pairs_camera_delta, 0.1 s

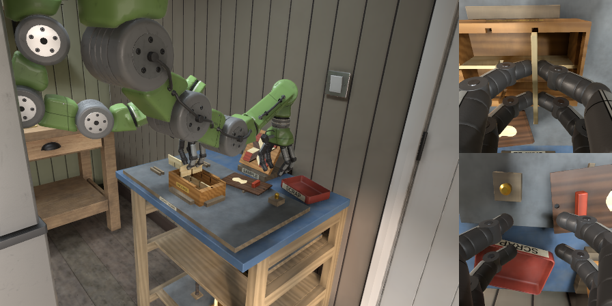R 156 52 1107, -5 94 35, -75 -27 61, 41, tips 18 -29 147, 18 29 147, -18 29 147, -18 -29 147. L -129 38 1122, -4 94 34, -65 -28 70, 0, tips 18 6 146, 18 -9 146, -18 -7 146, -18 8 146. Base. Camera 1347, 5 -94 -35

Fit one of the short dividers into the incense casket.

R: grip=+1 thumb thumb_x=+0 thumb_y=+0 thumb_z=-1 index index_x=+0 index_y=+0 index_z=+0 middle middle_x=+0 middle_y=+0 middle_z=+0 ring ring_x=+0 ring_y=+0 ring_z=+0 | L: position x=+0 y=+5 z=+2 rotation rx=+0.0 ry=+0.0 rz=+0.0 grip=+1 thumb thumb_x=+0 thumb_y=-16 thumb_z=-8 index index_x=+0 index_y=+25 index_z=-14 middle middle_x=+0 middle_y=+24 middle_z=-14 ring ring_x=+0 ring_y=-22 ring_z=-12 | base forward=+0 left=+0 turn_left=+0.0
